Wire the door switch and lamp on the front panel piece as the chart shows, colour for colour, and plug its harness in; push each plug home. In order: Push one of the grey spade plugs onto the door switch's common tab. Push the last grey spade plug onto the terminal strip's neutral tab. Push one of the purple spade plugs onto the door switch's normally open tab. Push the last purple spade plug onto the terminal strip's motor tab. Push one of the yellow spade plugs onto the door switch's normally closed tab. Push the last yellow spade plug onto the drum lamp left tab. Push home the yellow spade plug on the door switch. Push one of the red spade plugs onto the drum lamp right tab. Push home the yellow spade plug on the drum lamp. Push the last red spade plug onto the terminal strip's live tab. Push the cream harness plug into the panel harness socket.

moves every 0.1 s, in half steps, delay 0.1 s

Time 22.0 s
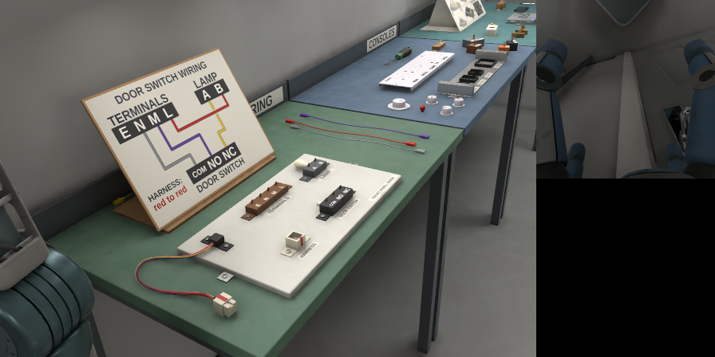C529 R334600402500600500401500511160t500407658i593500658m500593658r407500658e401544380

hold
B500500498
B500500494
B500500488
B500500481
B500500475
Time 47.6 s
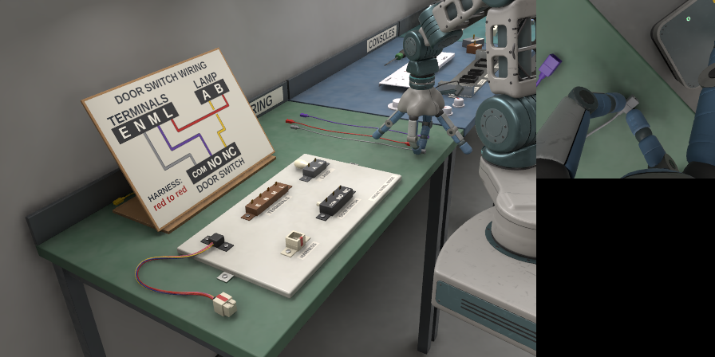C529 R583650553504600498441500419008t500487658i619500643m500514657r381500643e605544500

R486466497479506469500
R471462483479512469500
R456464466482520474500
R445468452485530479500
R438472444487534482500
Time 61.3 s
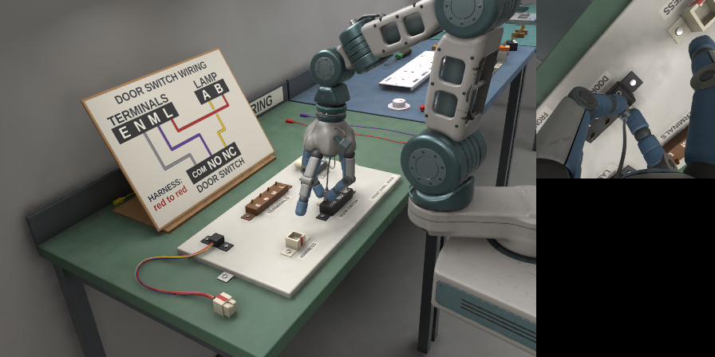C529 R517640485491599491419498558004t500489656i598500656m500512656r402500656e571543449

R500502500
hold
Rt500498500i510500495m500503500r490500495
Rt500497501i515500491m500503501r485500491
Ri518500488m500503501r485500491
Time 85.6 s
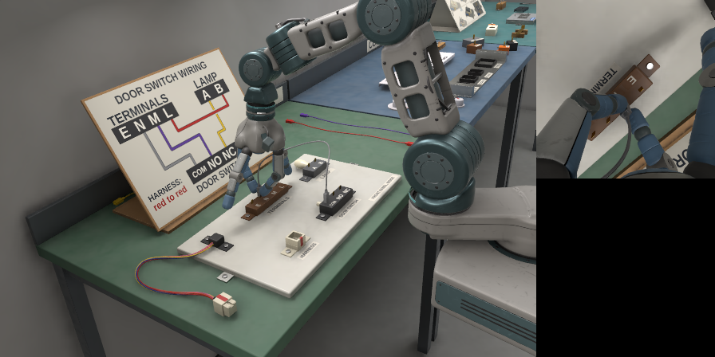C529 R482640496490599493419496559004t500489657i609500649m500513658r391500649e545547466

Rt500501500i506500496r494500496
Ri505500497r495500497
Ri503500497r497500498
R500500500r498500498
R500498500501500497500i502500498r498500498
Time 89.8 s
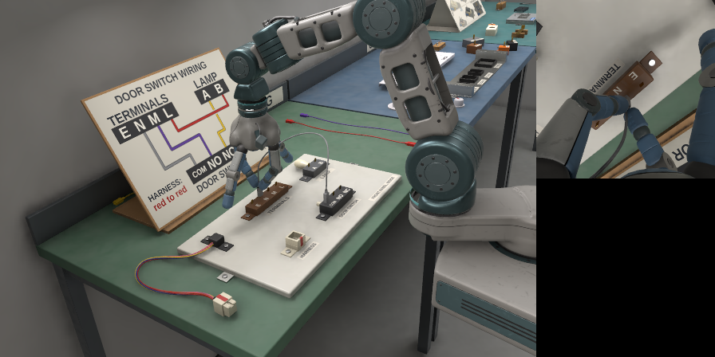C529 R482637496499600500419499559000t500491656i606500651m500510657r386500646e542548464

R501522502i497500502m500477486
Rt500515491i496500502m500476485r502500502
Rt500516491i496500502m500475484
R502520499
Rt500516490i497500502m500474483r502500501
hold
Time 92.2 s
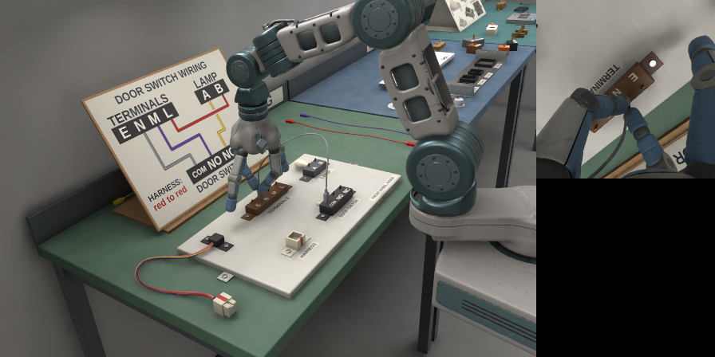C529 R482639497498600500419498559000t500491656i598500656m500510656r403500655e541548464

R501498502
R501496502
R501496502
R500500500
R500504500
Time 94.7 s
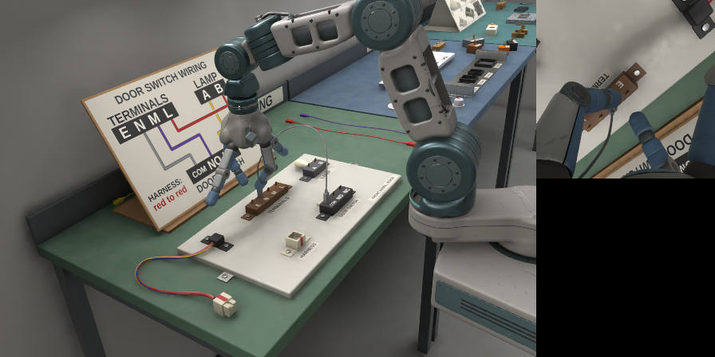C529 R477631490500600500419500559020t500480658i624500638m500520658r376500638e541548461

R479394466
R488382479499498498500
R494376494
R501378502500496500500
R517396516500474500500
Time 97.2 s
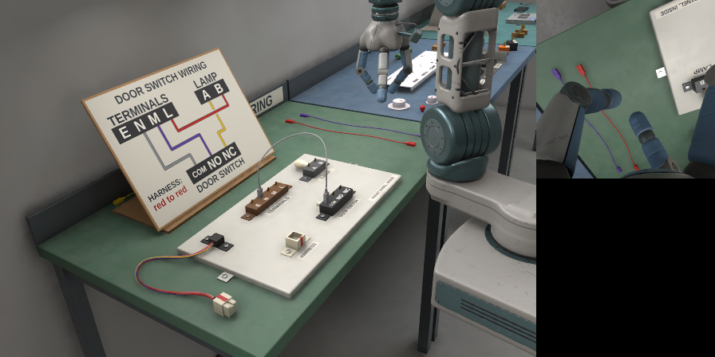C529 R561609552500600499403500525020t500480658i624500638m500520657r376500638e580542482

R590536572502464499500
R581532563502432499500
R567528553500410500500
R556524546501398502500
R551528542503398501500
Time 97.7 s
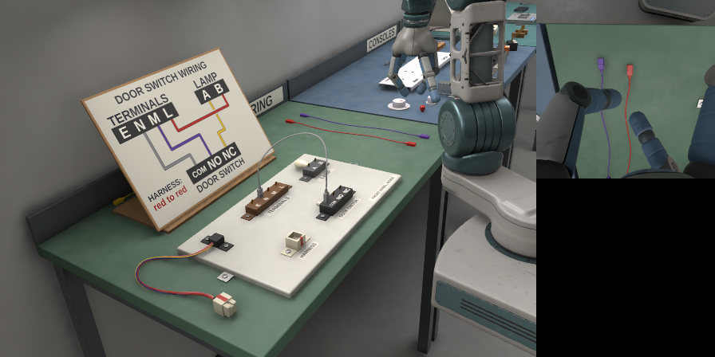C529 R584618570500600499407499464020t500480658i624500638m500520657r376500638e591544500

R544542534502406499500
R533560524502420499500
R517574513502452499500
R505576504502482499500
R499566498500496500500e492506517
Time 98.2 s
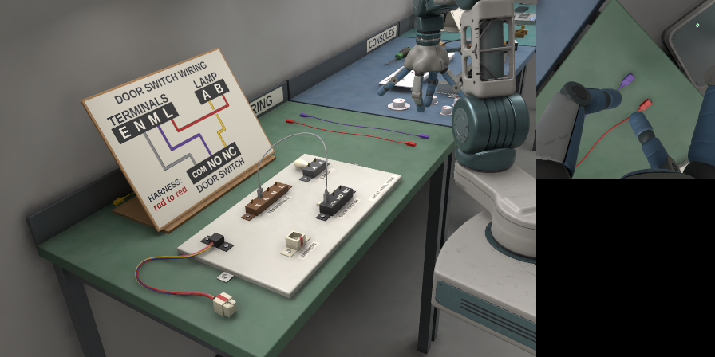C529 R591634576501600500441500419020t500480658i624500638m500520657r376500638e596546508

R499554498
R500536500
R500522500
R500510500
hold
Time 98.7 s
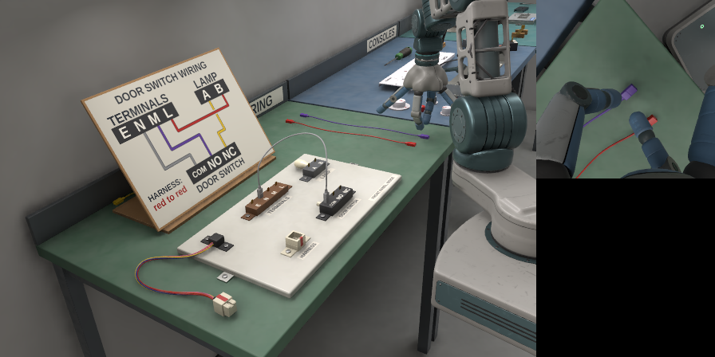C529 R591643576500600499441500419020t500480658i624500638m500520657r376500638e595547511

hold
R502508499
R502518499
R502526499
R502530499
R502526499
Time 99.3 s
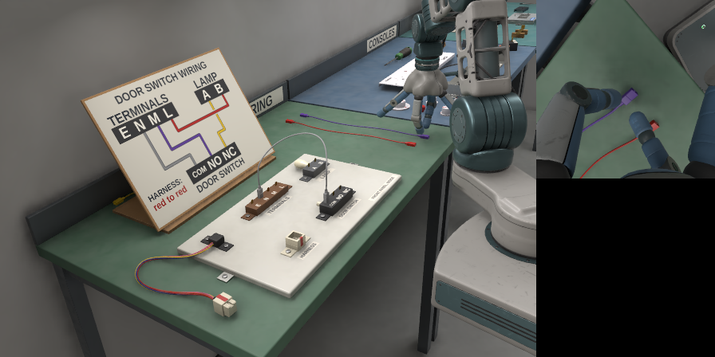C529 R592648576500600499441500419020t500480658i624500638m500520657r376500638e595548513

R500518500
R500508500
hold
hold
Rt500505500m500495500
hold
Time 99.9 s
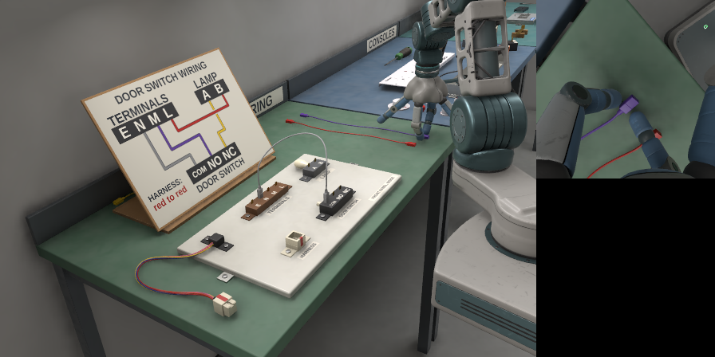C529 R592651576500600500441500419020t500480657i624500638m500519657r376500638e595548514

Rt500505500m500495500
Rt500505500m500495500
Rt500505500m500495500
Rt500501500m500499500
Rt500501499i498500501m500498499r501500501
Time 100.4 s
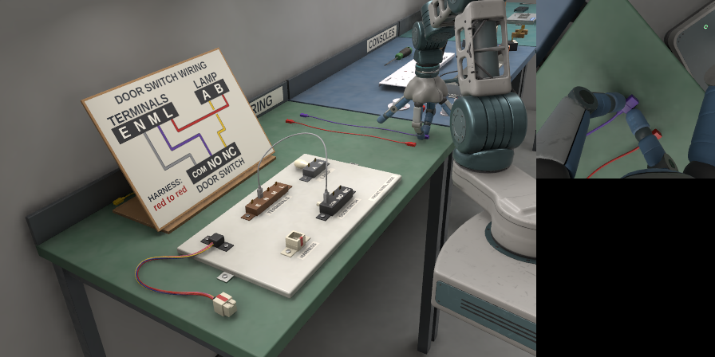C529 R592650576500600500441500419008t500487658i624500638m500514658r376500638e595548514

Ri497500502m500498498r502500502
Ri497500503
Ri497500503r502500502
hold
Ri497500503
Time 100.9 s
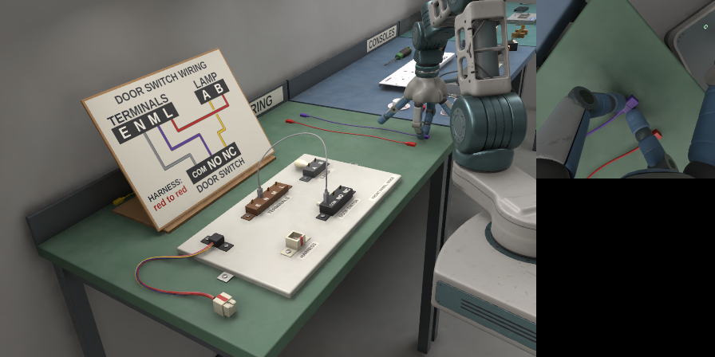C529 R592651576500600500441500419008t500487657i621500641m500514657r378500640e595548514

hold
hold
R498496501496500493500i501500499
R498486501488500484500
R494472501482502474500
R488464496478504467500
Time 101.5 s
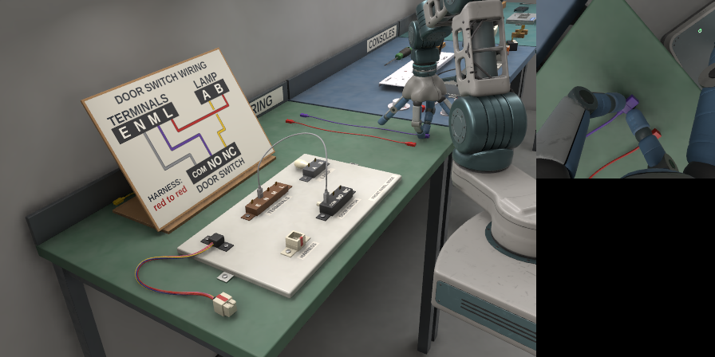C529 R592649576506600496441500419008t500487657i619500642m500514657r379500641e593549516

R470464478480510470500i501500499
R456468459483518475500
R447470443486524481500
R440472436488528484500
R440478431492530486500
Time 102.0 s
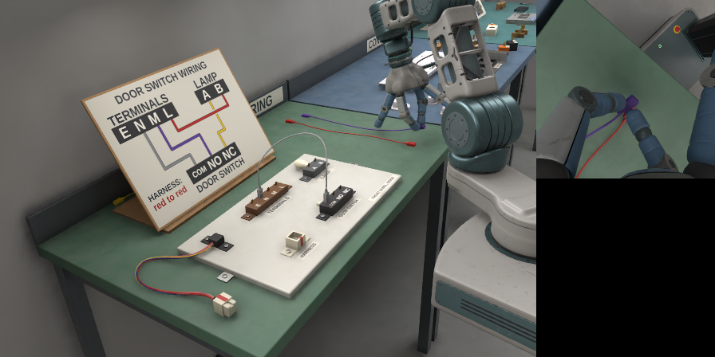C529 R584640568526594478432502427008t500487657i620500641m500514657r379500641e579553519

R439482430494530490500
R439488427496530493500
R438494428497530495500e459486448
R439496427498532497500e455488441
R438498428501530497500
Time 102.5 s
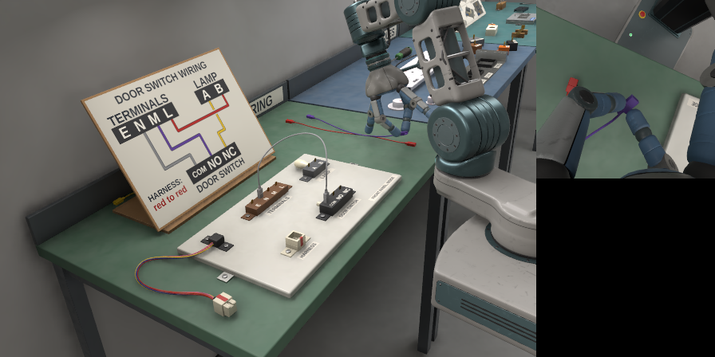C529 R568636549526591466415505448008t500487657i620500641m500514657r379500641e569551510

R440498429501530497500
R440498429498530497500
R439496430498530497500
R439496430501530497500
R441496430501530497500
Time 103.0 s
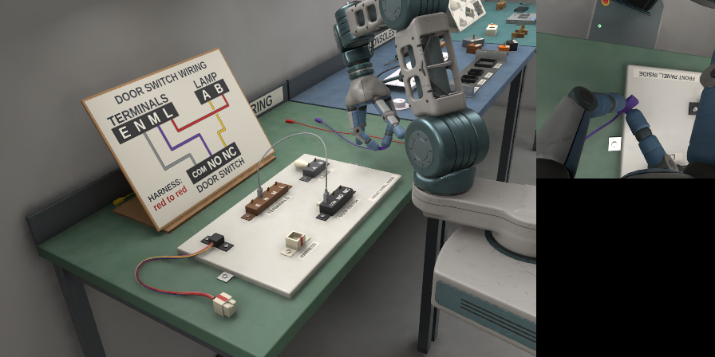C529 R552635530519590460404508474008t500487657i620500641m500514657r379500641e559549493

R442498432499530498500
R444498435499530498500
R448498433498530497500
R448498433505534497500
R445500433517538497500
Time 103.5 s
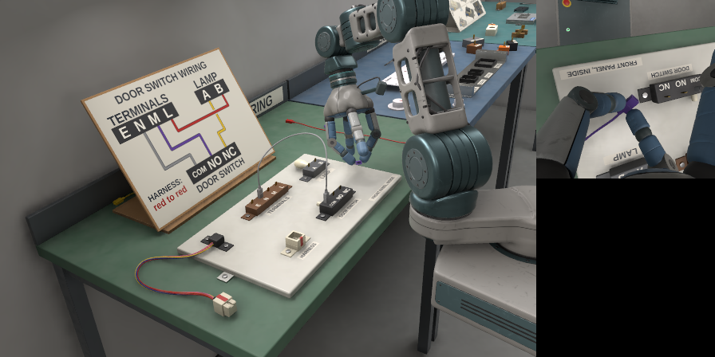C529 R536635511511589457401512500008t500487657i620500641m500514657r379500641e555551480

R454504439520546495500
R469510460517552494500
R483514484511548495500
R492512491508540498500
R493508492506528499500
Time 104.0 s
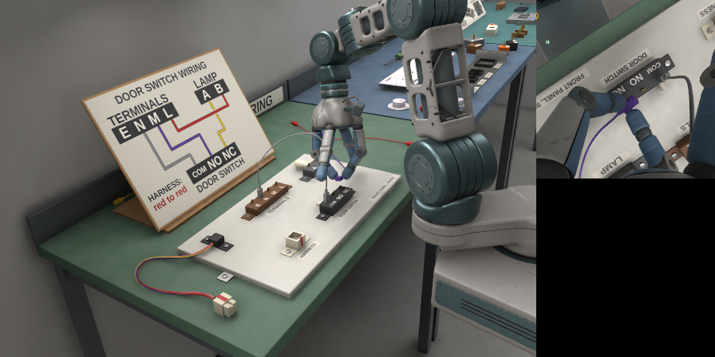C529 R525636499500595468410514541008t500487657i620500641m500514657r379500641e557546464

R496504498503518498500
R499502498502510499500
hold
hold
hold
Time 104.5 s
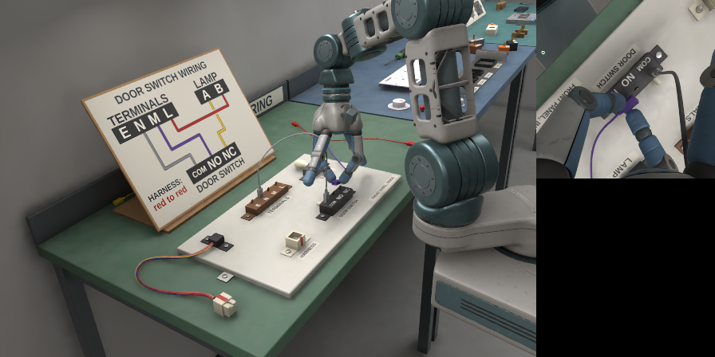C529 R524638498496596471418513556008t500487657i620500641m500514657r379500641e558545461

R500504500
R500508500
R500510500
R500508500
R500508500
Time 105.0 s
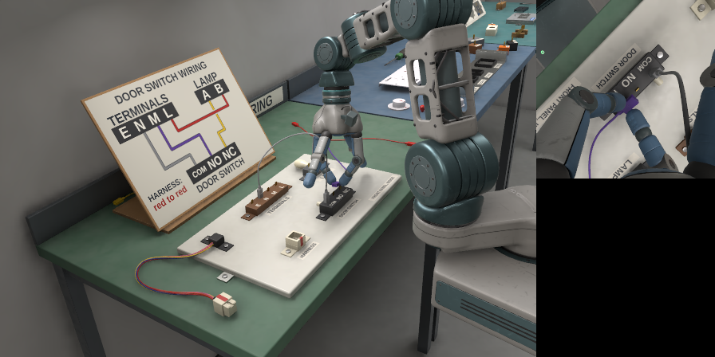C529 R524639498496596471418513555008t500487657i620500641m500514657r379500641e557545461

R500510500
R501510502
R501508502
R503508501
R503508498
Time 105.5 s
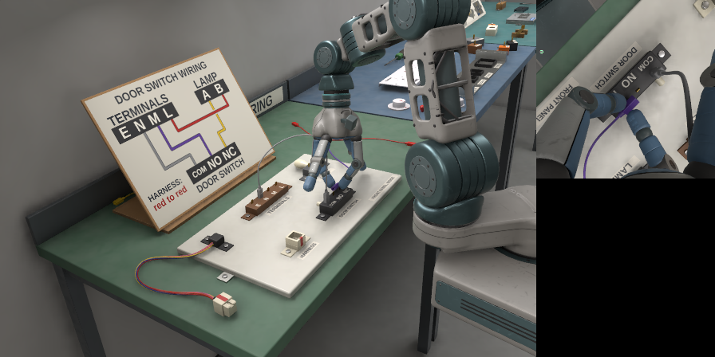C529 R524641498496596471418513555009t500487657i620500641m500516658r379500641e557546462

R501506497
hold
R500502500
hold
hold
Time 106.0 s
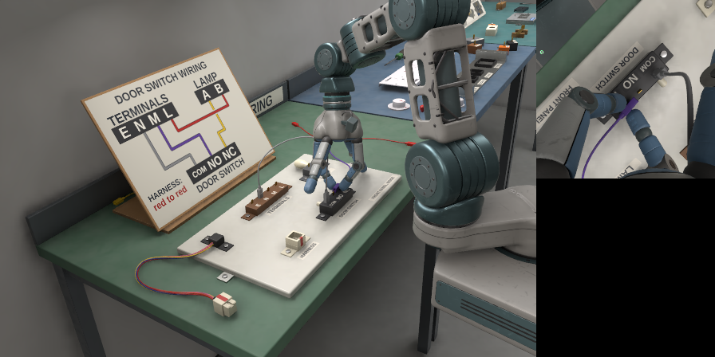C529 R525642498496596471418513555007t500488657i620500641m500514657r379500641e557546462

R501490497503492501500
R502480496507480503500
R503482493512468504500
R502492492516458507500
R502496492515454510500
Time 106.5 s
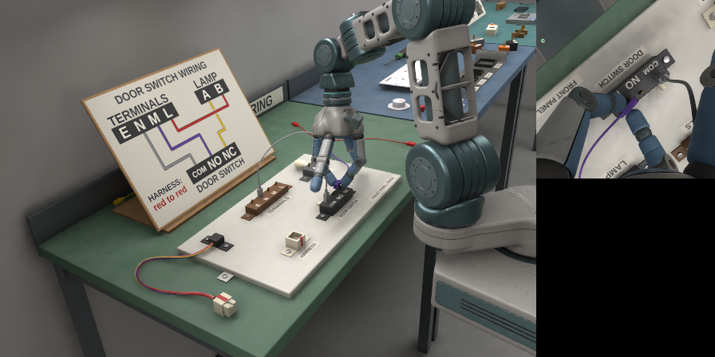C529 R525639497498597475411509544007t500487657i620500641m500514657r379500641e558545458

R505498492515456510500
R504502495510472505500
R501508497504490502500
R498510501
R500510500
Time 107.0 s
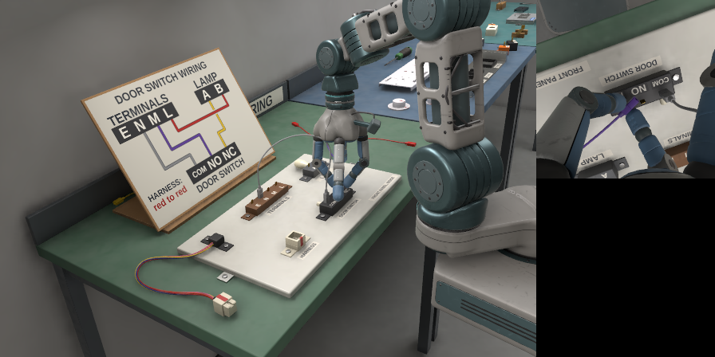C529 R526640496497599485401500517007t500487657i620500641m500514657r379500641e560544450

R500508500
R500506500
R500504500
hold
hold
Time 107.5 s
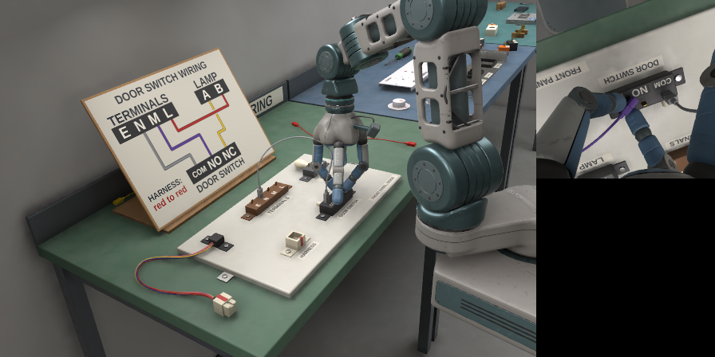C529 R525641496497599484401500517006t500488657i620500641m500513657r379500641e559544451

hold
hold
R500490500
R500480500503504498500t500501499i499500500m500497499r501500501
R499480498514518496500t500502499i499500501r502500502
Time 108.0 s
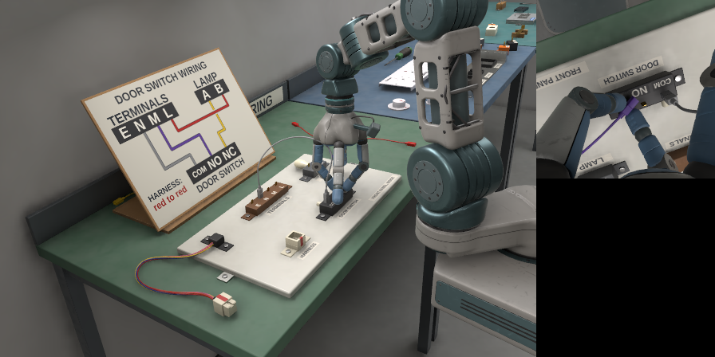C529 R525641496497599484401500517006t500487657i620500641m500513657r379500641e559544451

R497488495526530493500i497500502r503500502
R494496494533538489500i494500505
R492498495536542485500i496500503r502500502
R493500497533538485500i495500503r506500504
R495500496527530486500i498500501m500497498
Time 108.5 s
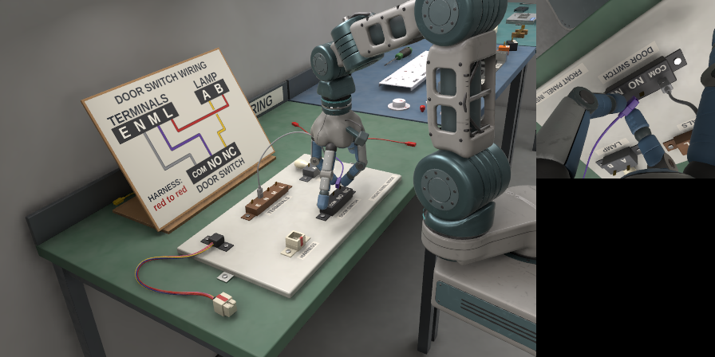C529 R525638496504600507410500543005t500488657i616500645m500513657r382500643e562543439

R497502499517522490500i498500502r503500502
R497502499509514492500r502500501
hold
R500500500502500499500i501500499m500497499
Ri504500497
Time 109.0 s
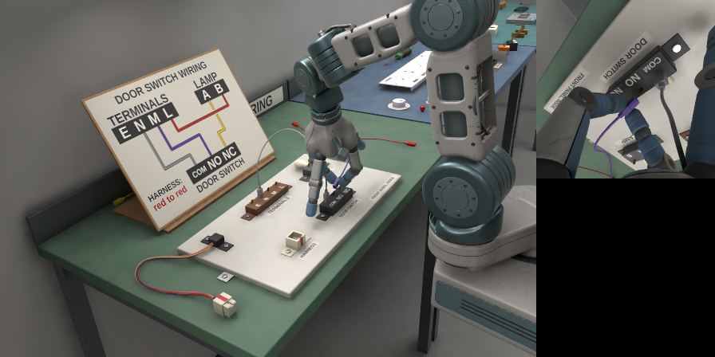C529 R524638495514597519419500559005t500488657i613500647m500512656r387500647e559543437

R500500500
hold
hold
hold
hold
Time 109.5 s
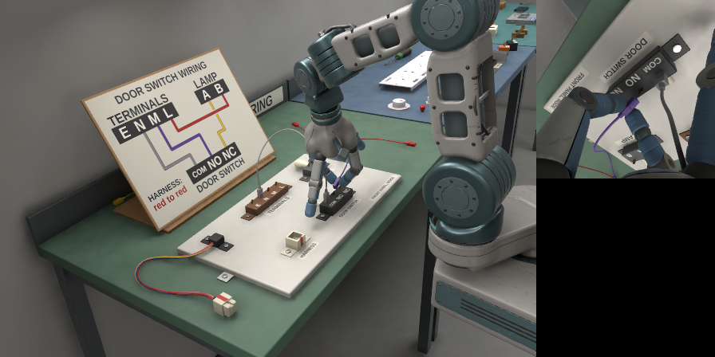C529 R524638495514597519419500558005t500488657i617500645m500512657r388500647e559543437

hold
hold
hold
R500504500
R499506498
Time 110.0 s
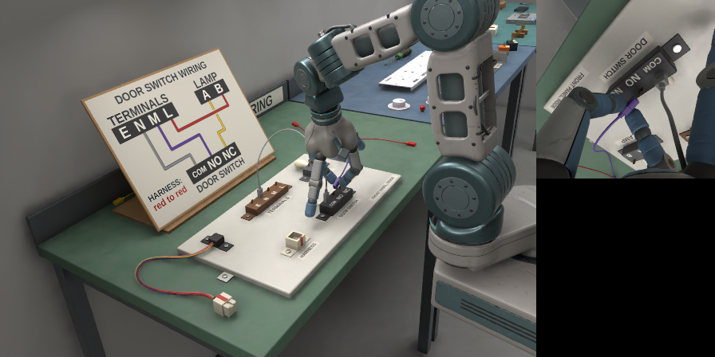C529 R524638495514597519419500558005t500488657i617500644m500512657r388500647e559543437

R498506497
R496504493
R495500491495500503500
R495496491491500505500
R494494494489500509500
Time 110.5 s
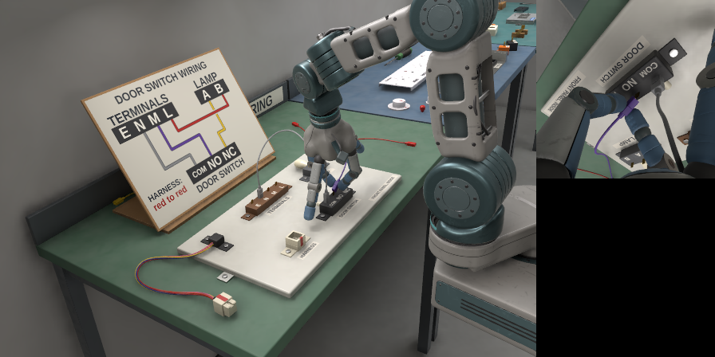C529 R523639494513597518419500558005t500488657i617500644m500512657r388500647e559543437

R493494492489500509500
R495494491489500509500
R495496491488500507500
R495500491488500507500
R494502494489500509500
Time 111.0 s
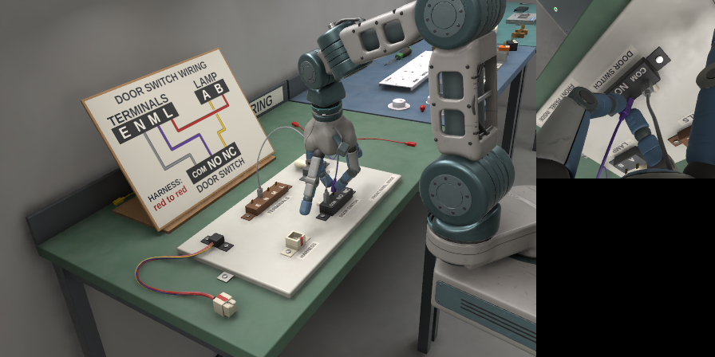C529 R521638491506600507419500558005t500488657i617500644m500512657r388500647e561543438

R496504493489500509500
R496504493490500506500
R498504497493500504500
hold
hold
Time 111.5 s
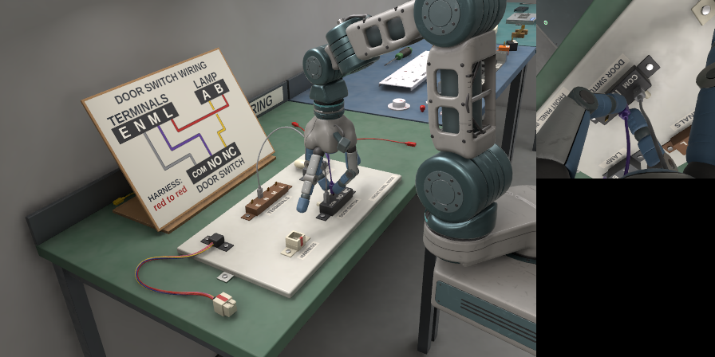C529 R520639490500600500419500558005t500488657i617500644m500512657r388500647e561543439

hold
hold
Rt500503498i501500499m500494497r499500500
Rt500508496i500500499m500486493r500500501
R500498500t500514492i498500501m500478486r504500503
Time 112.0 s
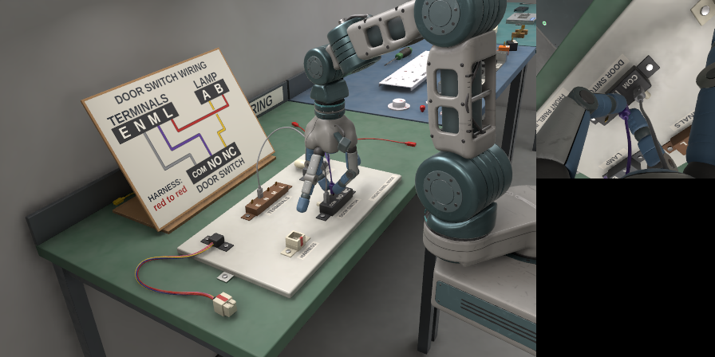C529 R520639490500600500419500558005t500488657i617500644m500512657r388500647e561543439

R500494500t500515491i495500504m500476484r506500504
R502490508t500515491i493500505r504500503
R504490514i493500505r505500503
R505494511i493500505r504500503
Ri493500504r502500501
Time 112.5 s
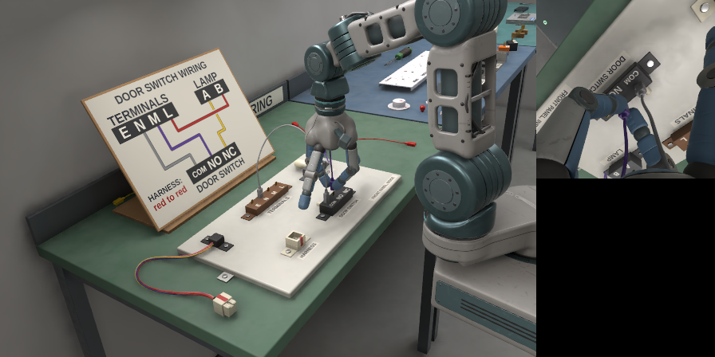C529 R521637492500600500419500559002t500489656i610500649m500510656r393500652e562543440

hold
Ri498500501r498500498
Ri496500502r497500498
R500500500497500502500
R500502500494500506500
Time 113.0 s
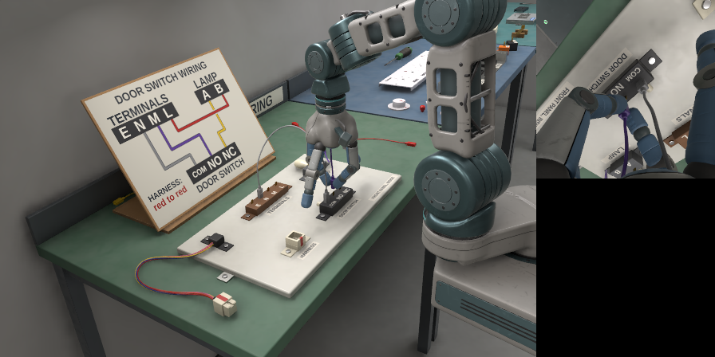C529 R521637492500600500419500558002t500489656i604500653m500510656r392500651e562543440

R500506500491500508500i497500502
R501506497489500509500
R501506497491500508500
R502504499492500507500t500515491i500500499m500477485
R502504499
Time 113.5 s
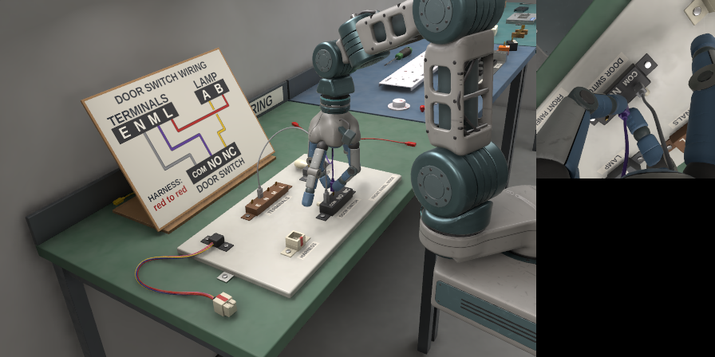C529 R521638491493599492419499558002t500489656i600500655m500510656r391500651e562543442

R500508500
R500514500i497500501
R501518502
R501516502
hold
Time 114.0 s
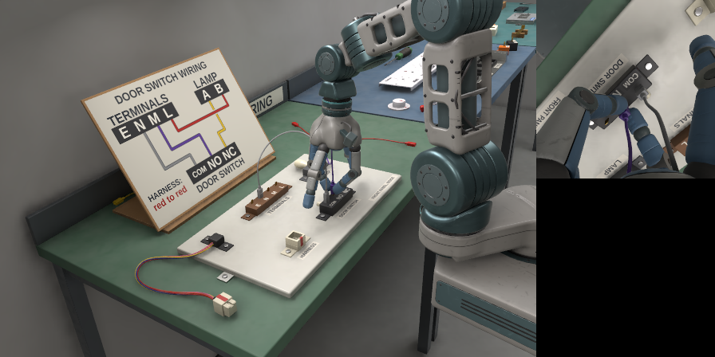C529 R521640491492599491419499558001t500490655i598500655m500510656r391500651e561543444

hold
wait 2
R500504500t500510495m500483490
R500500500t500507497m500488493
R500500500t500504498m500492495
Rt500503499m500494497
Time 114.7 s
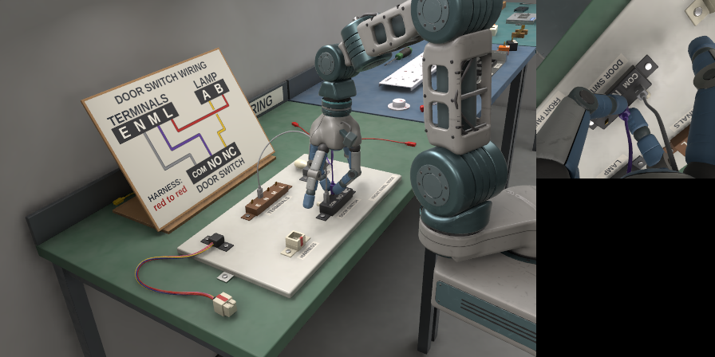C529 R521640491492599491419499559002t500489656i597500656m500510656r391500651e561543444

Rt500502499i502500499m500496498r498500499
Rt500501500i506500497m500497499r496500497
Ri509500496m500498499r494500496
Rt500501500i511500494r494500495
Ri510500494m500499500r494500496
Rt500501500i509500494r495500496
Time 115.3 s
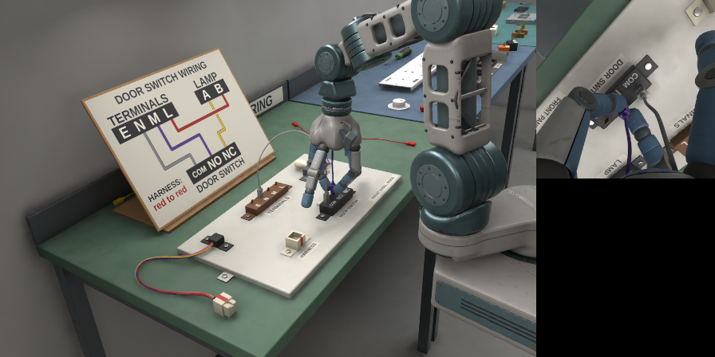C529 R521640491492599491419499559005t500488657i607500651m500512656r386500646e561543444

Ri507500495r496500496
Ri506500496m500499500
Ri505500497r497500498
Ri504500497r498500498
R500500500502500499500t500500499r498500498
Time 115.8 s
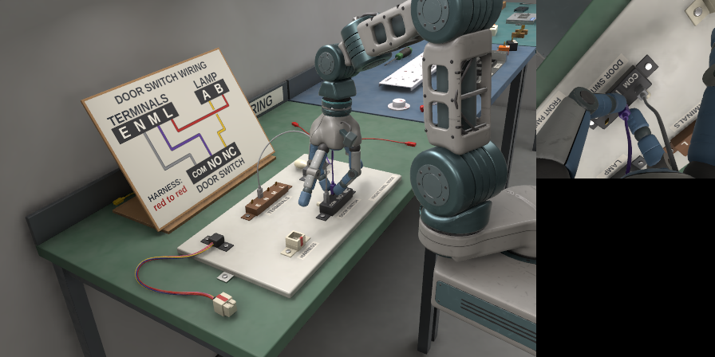C529 R521640491492599491419499559005t500488657i616500645m500512657r381500643e561543444

R500496500i502500498m500500499
R500494500503500498500i503500497
R501490502505500497500t500501500m500499499
R499486503508500493500m500499500r499500499
R499484503508500493500i499500500
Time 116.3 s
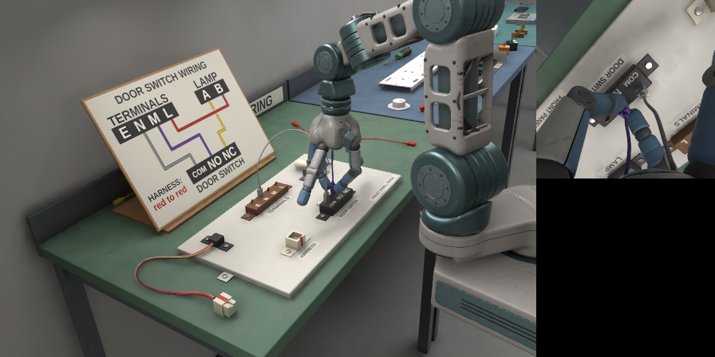C529 R521639491494600493419499559006t500487657i620500641m500513657r379500641e562543442

R498484501509500492500i499500501
R500484500509500492500
hold
hold
Rt500504501i504500496m500496501r497500498
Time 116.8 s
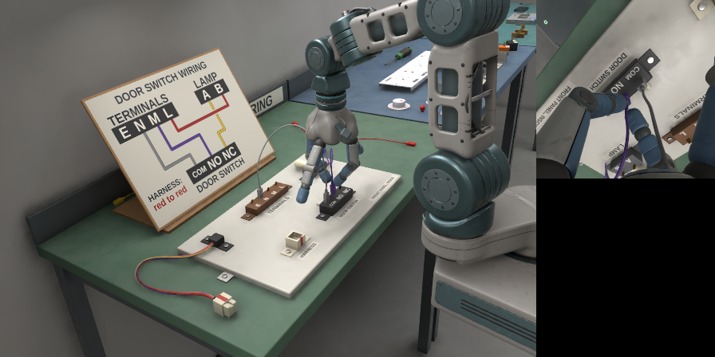C529 R521635492500600500419500559005t500488657i620500642m500512657r378500640e562543439

hold
Rt500505500m500496500
Rt500502499i501500500r499500499
Rt500505498i499500501m500494497r501500500
Rt500510495i497500503m500485492r503500502
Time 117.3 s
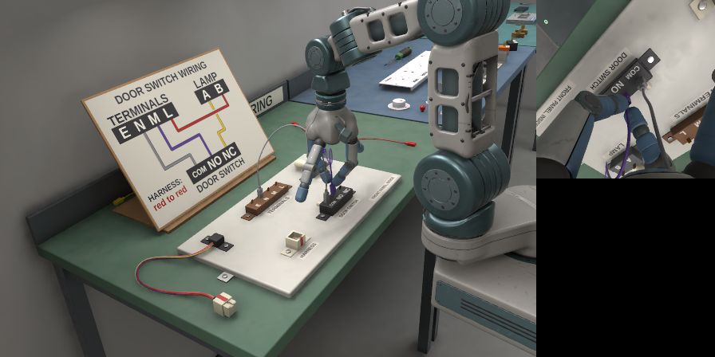C529 R521635492500600500419500559001t500491658i624500638m500511659r376500638e562543439

R501502502t500516491i493500506m500477486r507500506
Rt500519488m500471481r507500505
Rt500517490i493500505m500475484r507500505
Rt500513493i493500505m500481489r507500505
Rt500509495i493500505m500487493
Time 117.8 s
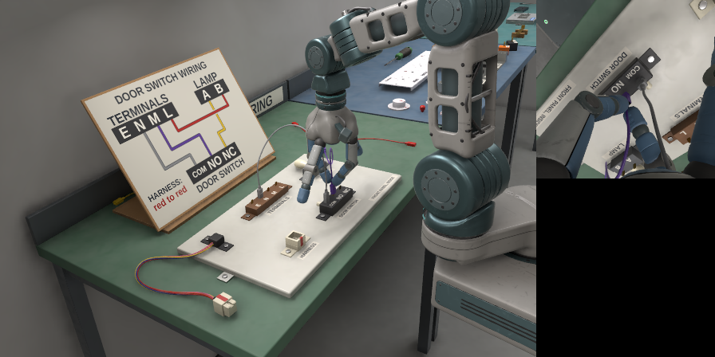C529 R521635492500600500419500559000t500491658i617500644m500510658r384500644e562543439

Rt500507496m500490495r502500502
Ri499500501r501500501
Ri502500499r499500500
Ri503500498r498500499
R502502499
R502510499t500509496m500488494
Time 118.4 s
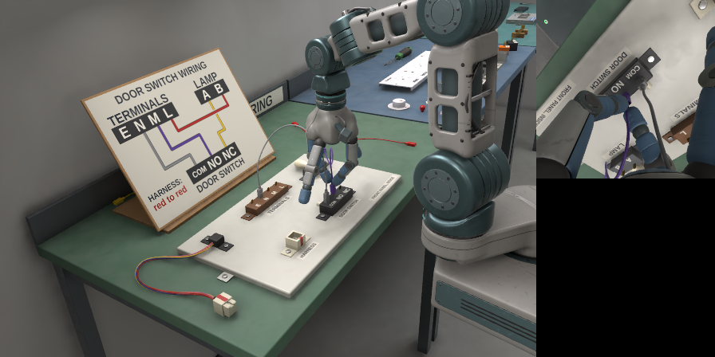C529 R521635492500600500419500559000t500491658i613500647m500510658r387500647e562543439

R503516498t500509495i499500500m500487493r501500501
Rt500510495i498500501m500485492r502500501
R502514499t500511494i497500502m500484491
hold
Rt500512493i497500502m500482490r503500502
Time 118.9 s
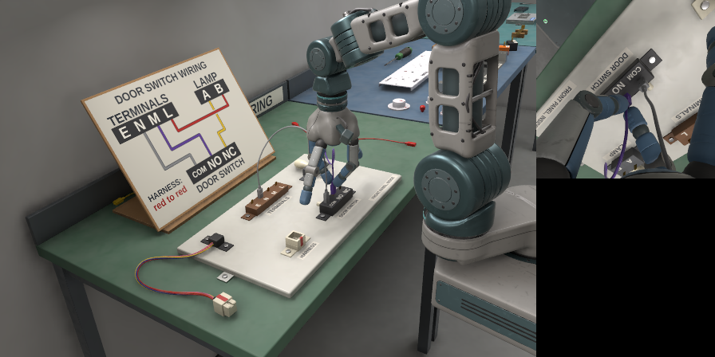C529 R521635492499600500419499559000t500491658i612500648m500510658r388500648e562543439

Rt500513493i497500502m500481489r504500503
R501516497t500514492i496500502m500480488r505500503
R501520497t500515492i496500502m500479487r504500503
Rt500515491i496500502m500478486r503500502
Rt500516491i497500502m500476486r504500502
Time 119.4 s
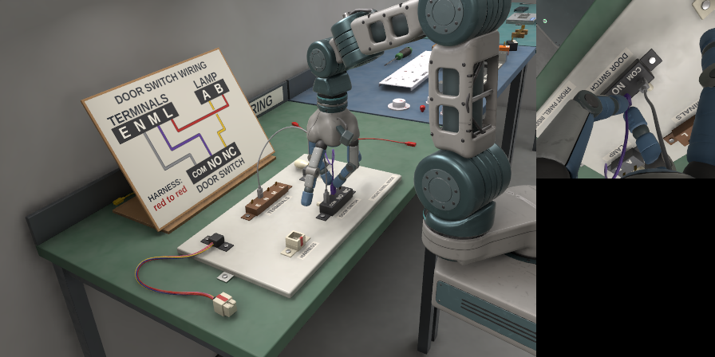C529 R521636492499600501419499559000t500491658i606500651m500510658r393500651e562543439

Rt500517490i497500502m500475484r502500501
Ri496500502m500474484r502500501
Rt500518489i496500502m500473483r504500502
R501520497t500519489i496500502m500472482
R501524497
Ri497500502r504500502
hold
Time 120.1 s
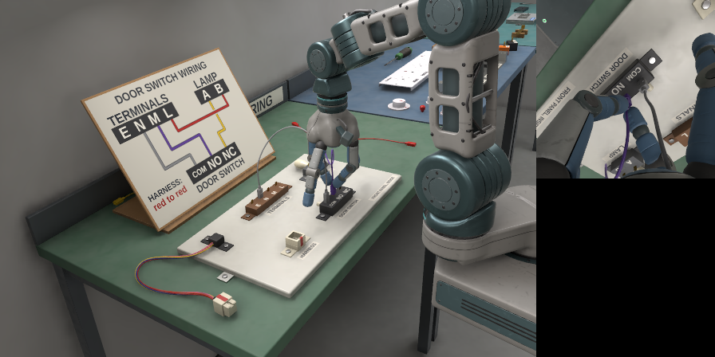C529 R521636492499600501419499559000t500491657i600500654m500510657r399500654e562543439

hold
R502526499
R502528499
R502528499
hold
